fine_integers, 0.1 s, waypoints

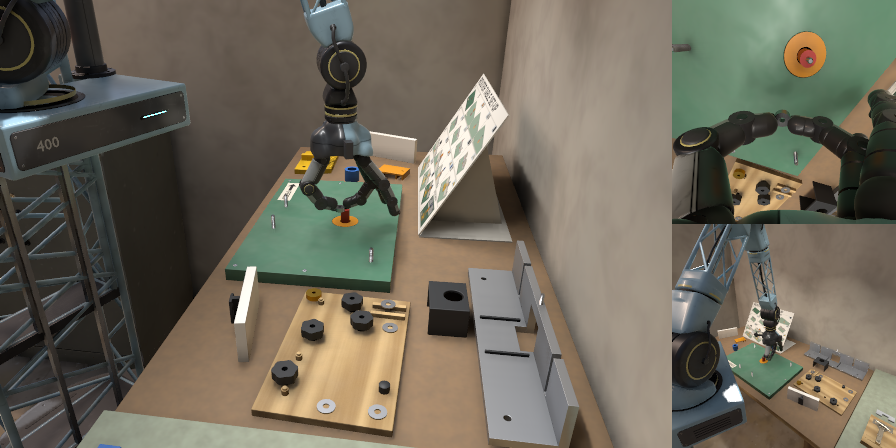R 448 338 87, 0 0 -100, 71 70 0, 10, tips 0 -19 158, 30 103 173, 0 14 160, -30 101 173. Base. Camera 943 -490 518, -47 77 -44, 86 52 -1
44850,33844,8676,12161,28963,-56,1008,0,-1933,15804,3034,10256,17288,0,1405,15968,-3034,10082,17330,0,0,0

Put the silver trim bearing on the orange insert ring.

43333,39022,8494,10339,29691,90,0,0,-1652,15664,3034,10218,17309,0,993,15761,-3034,10141,17361,51,1,0
